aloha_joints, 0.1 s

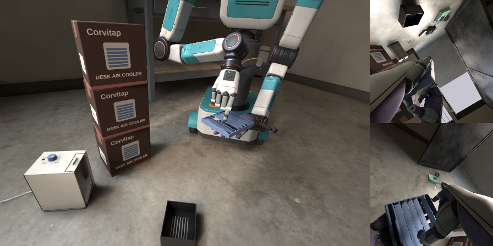R joints 20 25 -62 129 -29 -89 67, 367 -24 328, 0 1 -100, 100 -9 0, 50, tips 15 1 122, 15 95 121, 6 36 87, -9 32 78, -18 32 70. L joints 0 -1 -13 69 153 -72 22, 366 19 337, 47 -21 86, -62 62 49, 27, tips 56 -104 74, 27 -141 91, 4 -151 96, -18 -141 93, -40 -120 81. Torso joints 9. Camera 919 -44 575, -85 -19 -49, -24 97 5
[-0.003, -0.026, -0.228, 1.202, 2.669, -1.262, 0.381, 0.29, 0.056, -0.104, 0.074, 0.027, -0.141, 0.091, 0.004, -0.151, 0.096, -0.018, -0.141, 0.093, -0.040, -0.120, 0.081, 0.354, 0.436, -1.079, 2.253, -0.514, -1.560, 1.167, 0.53, 0.015, 0.001, 0.122, 0.015, 0.095, 0.121, 0.006, 0.036, 0.087, -0.009, 0.032, 0.078, -0.018, 0.032, 0.070, 0.009]

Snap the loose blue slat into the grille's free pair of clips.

[-0.003, -0.026, -0.228, 1.202, 2.669, -1.262, 0.381, 0.29, 0.056, -0.104, 0.074, 0.027, -0.141, 0.092, 0.004, -0.151, 0.096, -0.018, -0.141, 0.093, -0.040, -0.120, 0.081, 0.383, 0.507, -1.090, 2.276, -0.423, -1.462, 1.090, 0.55, 0.015, -0.001, 0.122, 0.015, 0.095, 0.121, 0.006, 0.036, 0.087, -0.009, 0.031, 0.078, -0.018, 0.032, 0.070, 0.009]
